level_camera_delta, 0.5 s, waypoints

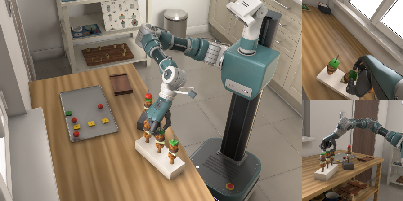R 56 900 912, 9 99 -9, -71 0 -70, 15, tips 17 25 106, 17 67 108, 6 45 65, -10 42 58, -21 41 53. Base. Camera 1820, 1 63 78, 100 -2 0

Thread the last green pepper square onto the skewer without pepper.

R470440520500500500506t499497500i499505500m500499508r500499506l500500504 B500500500
